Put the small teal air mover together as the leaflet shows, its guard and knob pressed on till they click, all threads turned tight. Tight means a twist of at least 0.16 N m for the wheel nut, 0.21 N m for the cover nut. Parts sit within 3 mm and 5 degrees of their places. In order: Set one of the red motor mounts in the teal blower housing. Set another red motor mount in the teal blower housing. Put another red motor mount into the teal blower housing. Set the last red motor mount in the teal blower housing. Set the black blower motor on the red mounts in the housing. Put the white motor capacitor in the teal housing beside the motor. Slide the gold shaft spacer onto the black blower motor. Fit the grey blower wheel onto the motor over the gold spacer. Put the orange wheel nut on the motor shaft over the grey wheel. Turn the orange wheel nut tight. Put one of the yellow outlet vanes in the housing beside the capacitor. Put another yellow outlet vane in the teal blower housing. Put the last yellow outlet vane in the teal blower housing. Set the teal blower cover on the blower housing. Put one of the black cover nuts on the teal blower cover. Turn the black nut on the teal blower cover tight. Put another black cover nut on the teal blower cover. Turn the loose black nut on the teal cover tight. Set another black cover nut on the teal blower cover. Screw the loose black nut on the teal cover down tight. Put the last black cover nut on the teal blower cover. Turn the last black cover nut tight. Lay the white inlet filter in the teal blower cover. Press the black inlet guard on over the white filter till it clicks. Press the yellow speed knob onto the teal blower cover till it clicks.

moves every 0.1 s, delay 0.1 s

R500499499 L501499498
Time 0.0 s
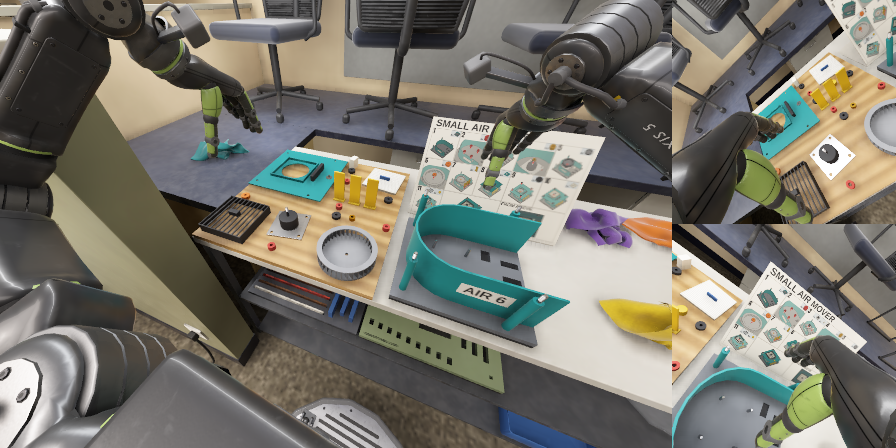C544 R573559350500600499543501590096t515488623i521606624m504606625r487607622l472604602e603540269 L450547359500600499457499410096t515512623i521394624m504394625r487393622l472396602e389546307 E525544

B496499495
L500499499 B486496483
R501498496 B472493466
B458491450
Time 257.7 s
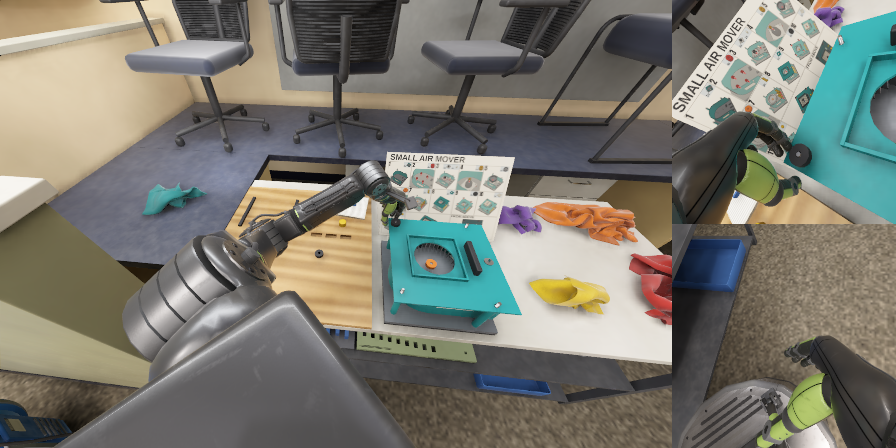C547 R562732200467569564583553485096t515488623i521606624m504606625r487607622l472604602e522622155 L539628378500600500429500429033t515477624i523429625m506430625r490459565l479461559e455605336 E550547

L530500483t501501500
L521500505i501504500
L497499524i500501500
L478499527
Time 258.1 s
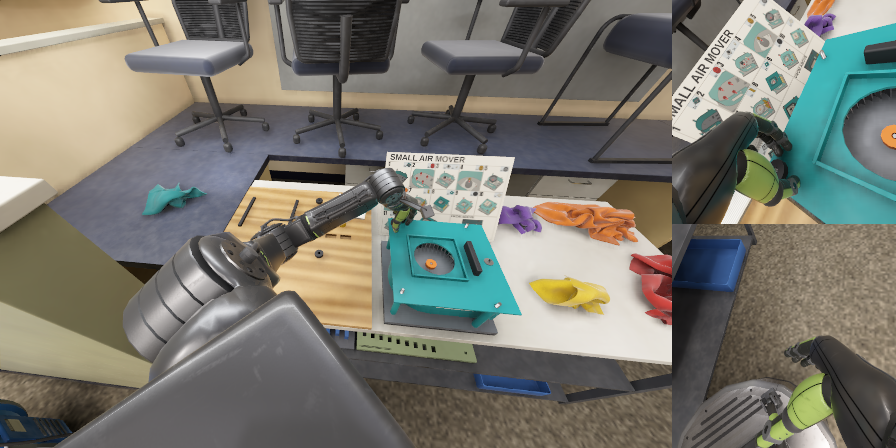C547 R562732200467569564583553485096t515488623i521606624m504606625r487607622l472604602e522622156 L547628374499600500429500429033t515477624i524429625m506429626r490459565l479461559e462607336 E550547

L471499513
L479499494t494495500
L503500475t498498500
L523499470t500495500m500505500
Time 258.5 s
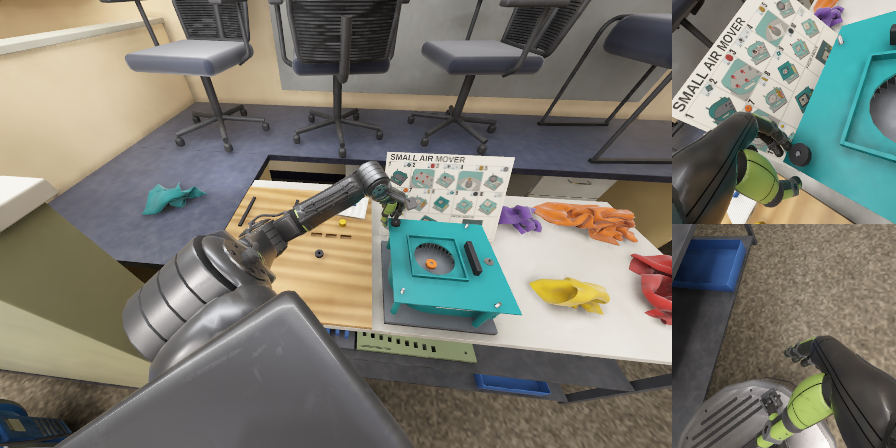C547 R562732200467569564583553485096t515488623i521606624m504606625r487607622l472604602e522622155 L540628379500600500429500429034t516479624i523430625m506429625r490459565l479461559e455605336 E550547

L521500484t501495500i501502500
L508500503t501495500i500500499m502501499
L498500510t500496500i500497500
Lt500496500
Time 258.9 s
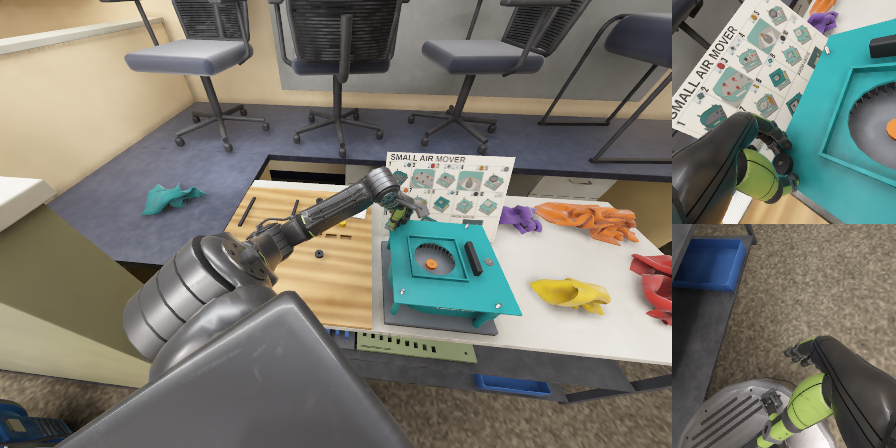C547 R562732200467569564583553485096t515488623i521606624m504606625r487607622l472604602e522622155 L544628374500600500429500429029t515473624i524427626m506430626r490459565l479461559e459606335 E550547

L499499502t500495499i500503500m500503500
Lt501482494i499511498m499510497r500500498l500500498
Lt502471488i499516496m499516495r500500497l501500497
Lt503468486i499515496m499515494
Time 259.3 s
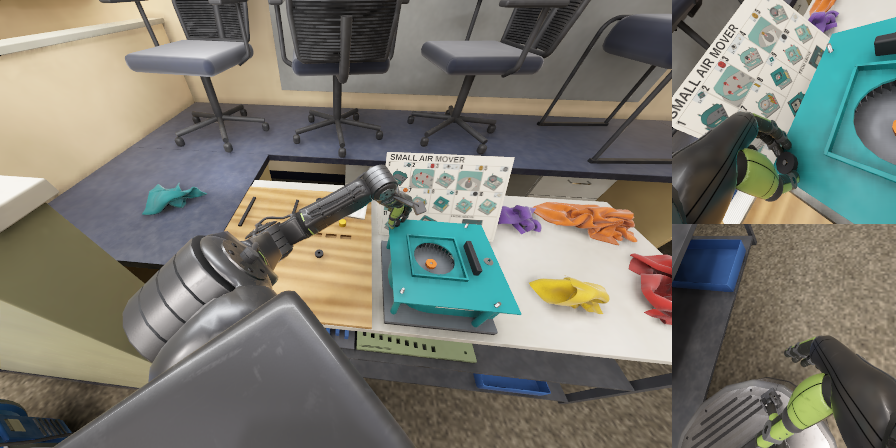C547 R562732200467569564583553485096t515488623i521606624m504606625r487607622l472604602e522622156 L544628376500600500429500429027t516471625i523427625m506431625r490459565l479461559e459606336 E550547

Lt502468486i499511497m500517494r500500497l501499497
Lr500500497
L501498502501501500500l500500498
L501498501501506500500m499517493r500500497l500500498
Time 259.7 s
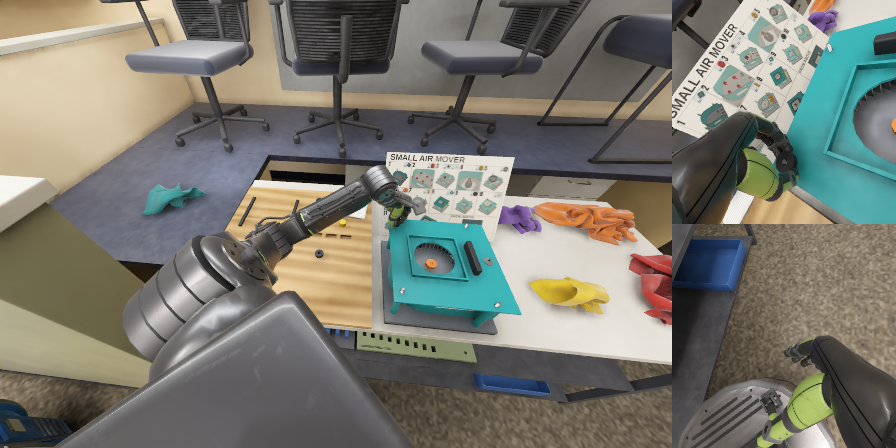C547 R562732200467569564583553485096t515488623i521606624m504606625r487607622l472604602e522622156 L544629376500600500429500430020t517469624i523434624m507433625r490459561l479460555e459606336 E550547

L501499501500512500500l500500498
L501499501500516500500
L501499501500517500500m499516493r500499498l500499498
L501499500500517499500
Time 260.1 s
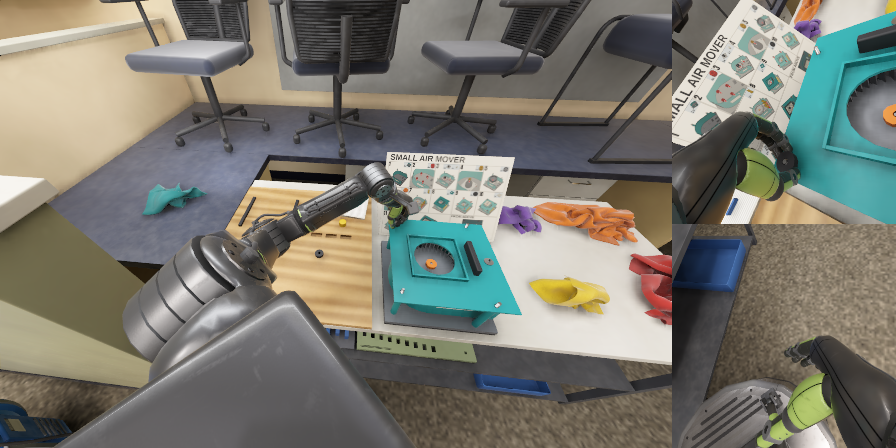C547 R562732200467569564583553485096t515488623i521606624m504606625r487607622l472604602e522622156 L544629376499600500419499441019t520468624i523434624m506434625r490459559l479460553e457604337 E550547

L501499500500517499500t496469486i499511497
L501499499500517500500m500514494r499499499l500499499
L501499499500517500500
L501499499500517500500t492470486i499512496
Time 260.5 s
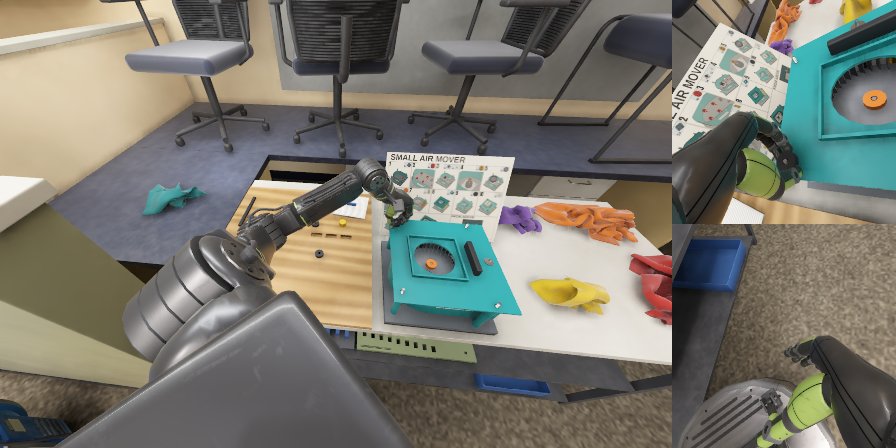C547 R562732200467569564583553485096t515488623i521606624m504606625r487607622l472604602e522622155 L544629376500600500407500462018t523468624i523433624m505436624r490458557l478459552e456602339 E550547

L501499499500516500500
L501499498500512500500t490470486r500499499
L501499498500509500500
L501499498500507500500
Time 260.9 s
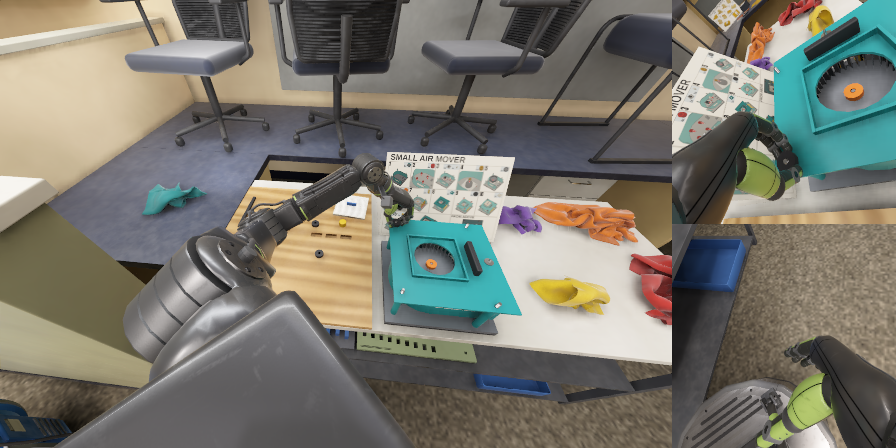C547 R562732200467570564583553485096t515488623i521606624m504606625r487607622l472604602e522622155 L544629376500600500402500481018t524467623i523433624m505436624r490458556l478458551e456600340 E550547

L501499498500506500500t489470486
L501499498500506500500
L501499498500506500500t487470486
L501499499500498500500
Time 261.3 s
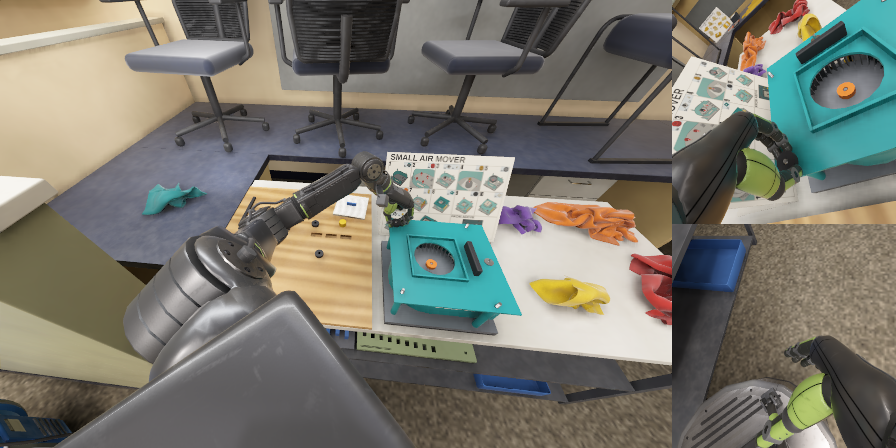C547 R562732200467570564583553485096t515488623i521606624m504606625r487607622l472604602e522622155 L543629376500600500400500491018t523467623i523433624m505436624r490457556l478458551e457599341 E550547

hold
Lt486470486
hold
hold
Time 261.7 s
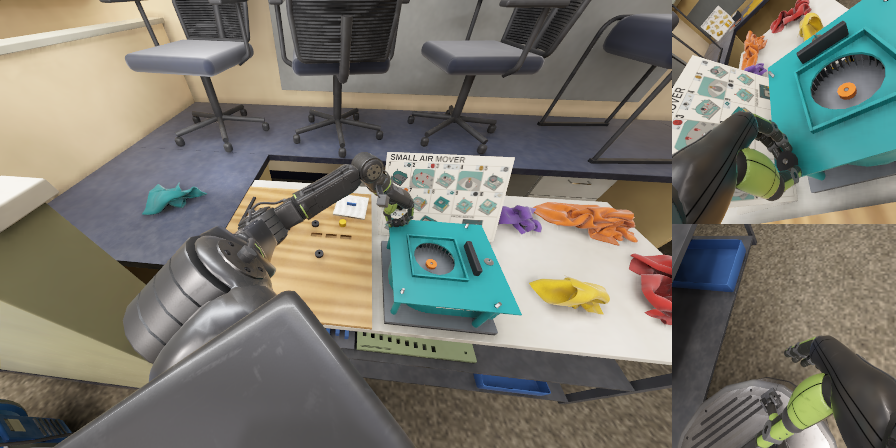C547 R562732200467569564583553485096t515488623i521606624m504606625r487607622l472604602e522622156 L543629376500600500401500489018t522467624i523433624m505435624r490457556l478458551e456599341 E550547

Lt495485495i500506498m501507497
Lt501500500i500500501m500501500
Lt500502500i500498500m500498500
Lt499504500i500496500m500496500
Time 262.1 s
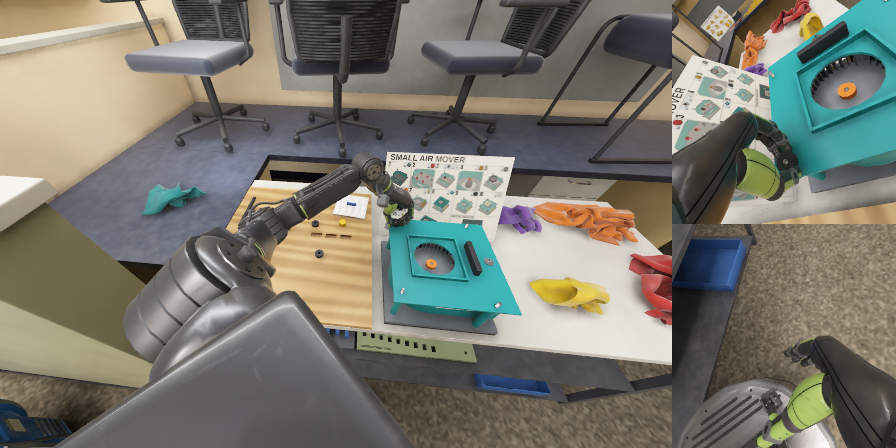C547 R562732200467569564583553485096t515488623i521606624m504606625r487607622l472604602e522622155 L543628376500600500401500489020t522469624i523433624m505435625r490457556l478458551e456599341 E550547

Lt497509500i500492500m500492500r500501502l500501501
Lt494511500m501492500r500503503l500500503
Lt494508501i501498501m501496501r500502506l500501503
Lt495503500r500501504l501502506
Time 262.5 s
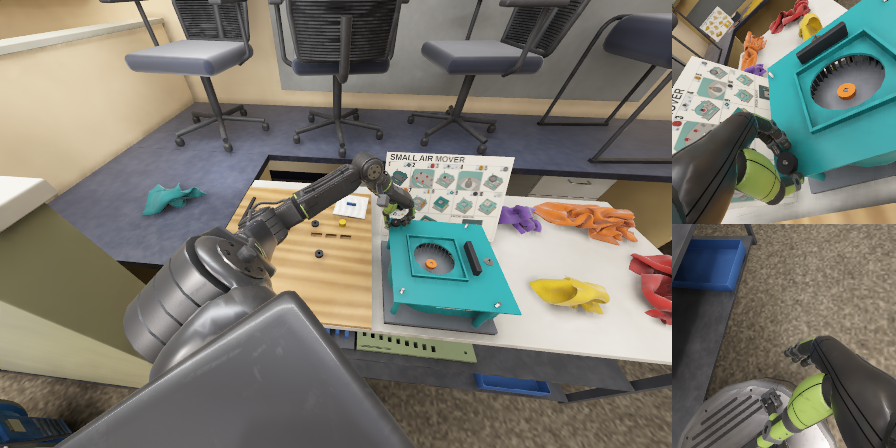C547 R562732200467569564583553485096t515488623i521606624m504606625r487607622l472604602e522622156 L544628376500600500401500489032t521475624i523427625m505429625r490458557l478459552e456599341 E550547

L500494500
L500486499r500499504l500500503
L496476499500501500500t499503500i500497500m500497500l500500502
L490469498500502500500
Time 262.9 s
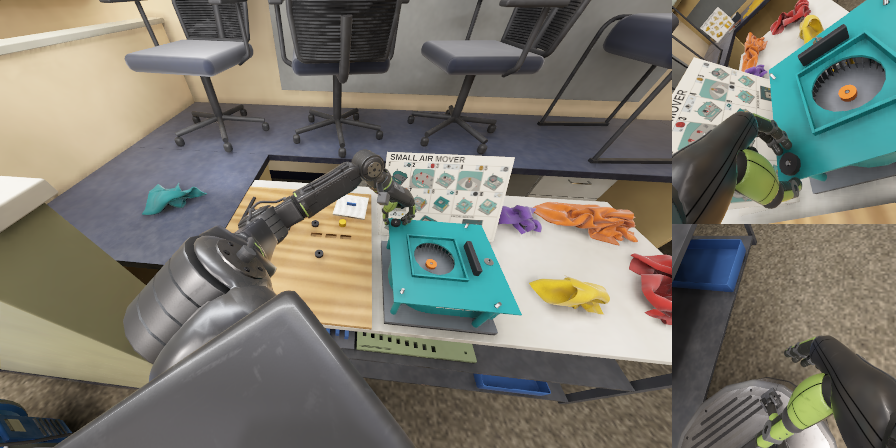C547 R562732200467569564583553485096t515488623i521606624m504606625r487607622l472604602e522622155 L544626376500600500401500489038t515480624i524427625m506427626r490460562l478461558e457598341 E550547

L478475497500505500500r500500502
L464496495500509500500t500501500
L454513493499512500500r500501501l501500501
L452519493499513501500
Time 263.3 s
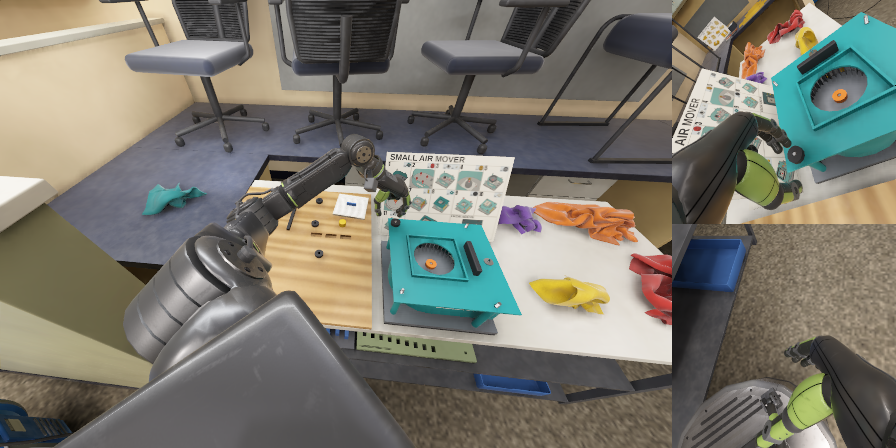C547 R562732200467569564583553485096t515488623i521606624m504606625r487607622l472604602e522622156 L537617375500600501400500495044t515483624i524424625m506424626r490459565l478461559e448594342 E550547

L453521494500513501500
L454521493500513500500e464495484
L453521493499512500500e468497482
L453521493499512501500
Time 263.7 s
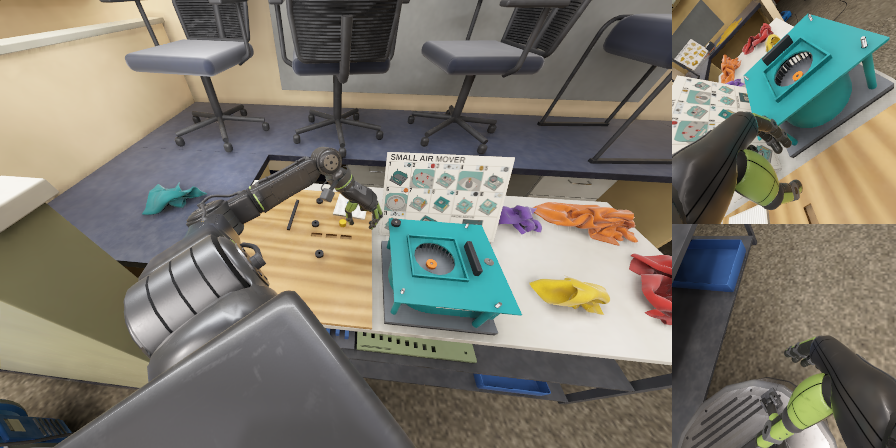C547 R562732200467569564583553485096t515488623i521606624m504606625r487607622l472604602e522622155 L515627372501600501401501517044t515483624i524424625m506424626r490460566l479461560e431591336 E550547

L454521494500512501500
L454521494500512501500
L457523493500512501500
L462525494500510501500
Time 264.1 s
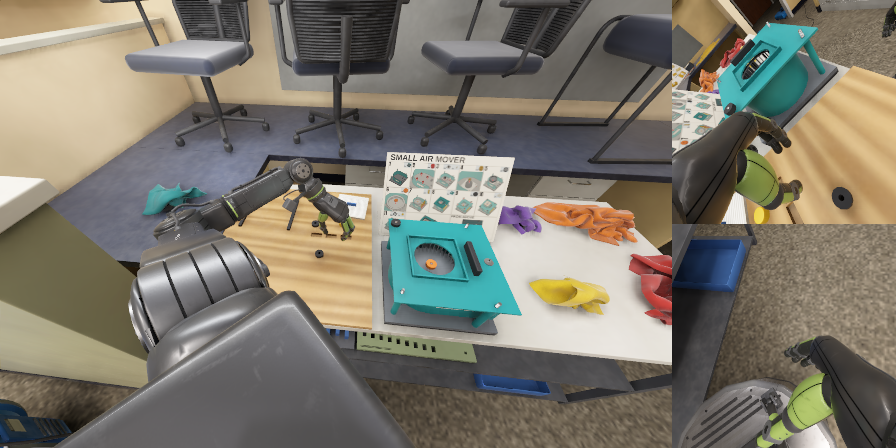C547 R562732200467569564583553485096t515488623i521606624m504606625r487607622l472604602e523622156 L494636369501600500406501534044t515483624i524424625m506424626r490460566l479461560e420591328 E550547

L474526496500507501500
L489524498
L498517499
L501508500500500501500
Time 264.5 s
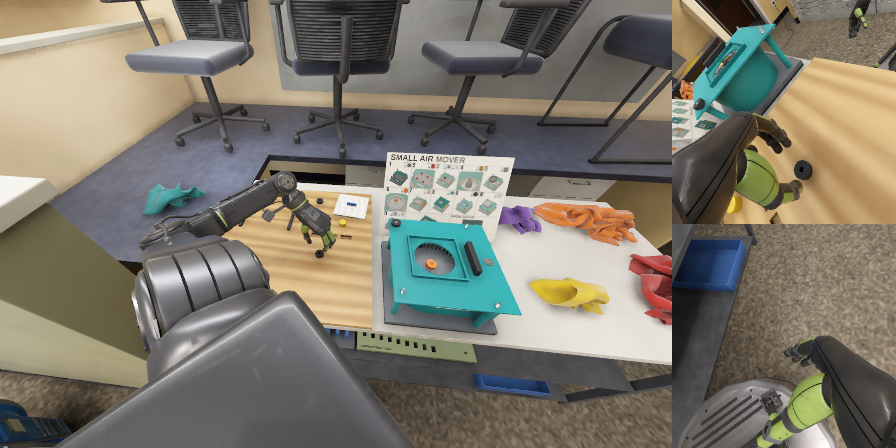C547 R562732200467569564583553485096t515488623i521606624m504606625r487607622l472604602e523622156 L483645367501600500410501544044t515483624i524424625m506424626r490460566l479461560e417593323 E550547

hold
hold
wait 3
L502498499
hold
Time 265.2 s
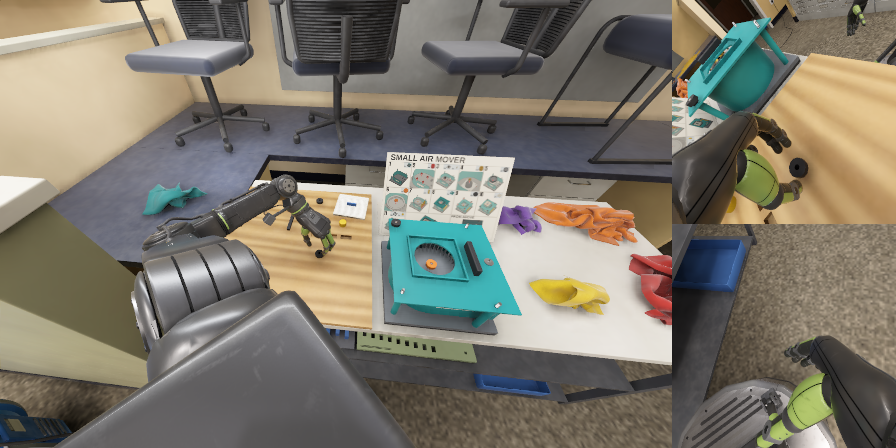C547 R562732200467570564583553485096t515488623i521606624m504606625r487607622l472604602e523622156 L483649367500600500410500544044t515483624i524424625m506424626r490460566l479461560e418594323 E550547

hold
hold
L503508500
L505516500
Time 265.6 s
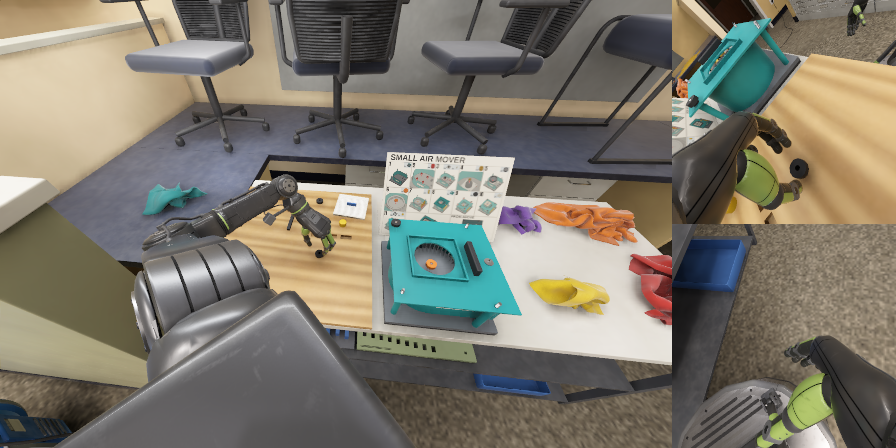C547 R562732200467570564583553485096t515488623i521606624m504606625r487607622l472604602e523622156 L483649367500600500410500544044t515483624i524424625m506424626r490460566l479461560e417594323 E550547

L504518499
L502515499500501500500t500495500i500505500m500506500
L501512500
L501508500i500505500m500506500
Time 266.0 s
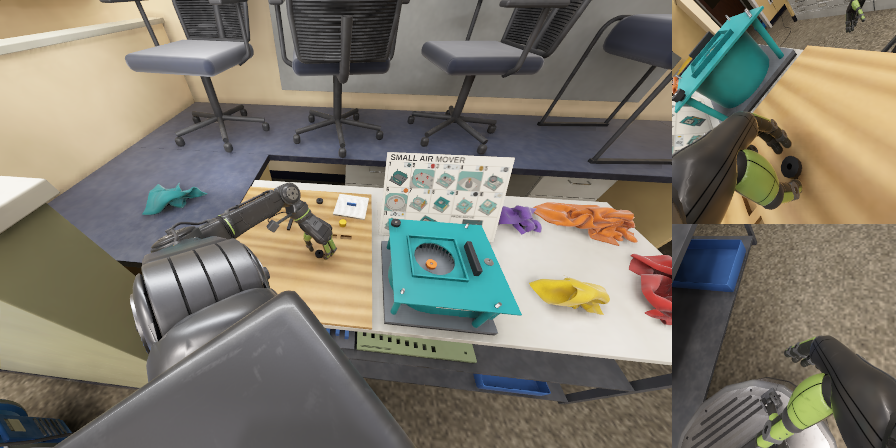C547 R562732200467570564583553485096t515488623i521606624m504606625r487607622l472604602e523622156 L484656367500600500411500545040t515481624i524426625m506426626r490460566l479461560e420597323 E550547

L501504500t500496500i500505500m500506500
Lt500496500i500505500m500506500
Li500505500m500506500
Lt500496500i500505500m500506500
